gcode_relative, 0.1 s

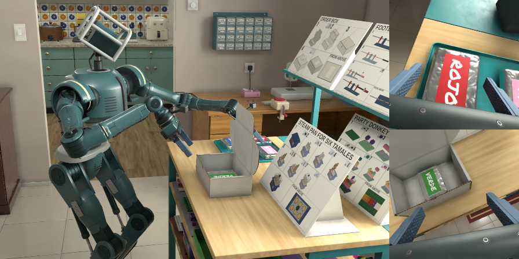R 568 -211 178, 58 23 -78, 38 -92 2, 110. L 654 427 44, 53 40 -75, 58 -81 -2, 110. Base. Camera 1185 -1590 739, -38 87 -31, 92 40 2

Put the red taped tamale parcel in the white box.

T2 G91 G1 X2.1 Y1.6 Z-6.0 A0.0 B0.1 C0.1 S110.0
